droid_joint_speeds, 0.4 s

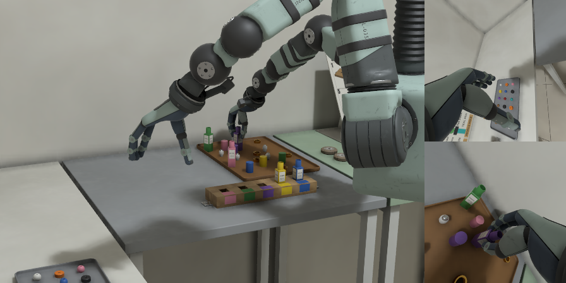R joints 116 29 -20 63 -8 -13 2, 597 -549 855, 0 1 -100, 86 -50 -1, 19, tips 13 23 104, 20 55 105, 6 55 105, -9 33 55. L joints 170 -13 -36 129 -34 -11 -11, 433 287 1053, 0 0 -100, -100 0 0, 81, tips 13 10 103, 18 -89 104, 3 -89 105, -11 -90 102. Torso joints 680. Base. Camera -109 1373 1444, 36 -89 -29, -92 -38 0

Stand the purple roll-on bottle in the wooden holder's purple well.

[0.04, -0.01, -0.01, 0.01, 0.00, -0.02, 0.00, 0.81, 0.001, 0.006, -0.002, -0.003, 0.000, 0.001, -0.002, -0.001, -0.001, 0.000, 0.000, 0.000, 0.00, 0.00, 0.00, 0.00, 0.00, 0.00, 0.00, 0.00, 0.000, 0.000, 0.000, 0.000, 0.000, 0.000, 0.000, 0.000, 0.000, 0.000, 0.000, 0.000, 0.000, 0.000, 0.000, 0.000]
